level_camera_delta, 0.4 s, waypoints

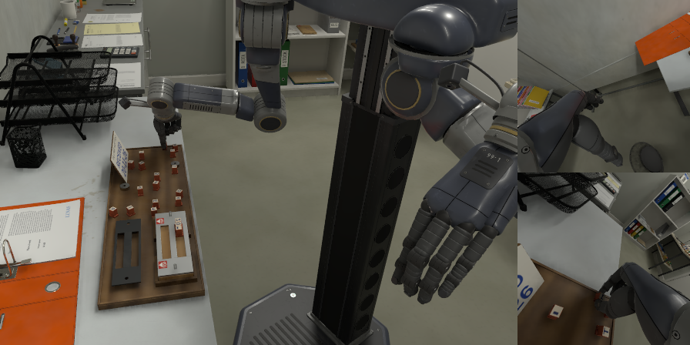R -268 683 1234, 0 100 0, -9 0 100, 3, tips 15 33 125, 16 59 127, 6 43 74, -10 40 66, -21 39 59. L 214 349 384, 0 100 0, 80 0 60, 96, tips 15 12 123, 21 -106 124, 4 -106 125, -13 -107 122, -28 -104 102. Base. Camera 1461, 2 54 84, 100 -4 0

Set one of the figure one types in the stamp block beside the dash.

R500491499500500500497t500508498i501491497m500500497r500500497l500500497 L500500500500500500500 B500500500
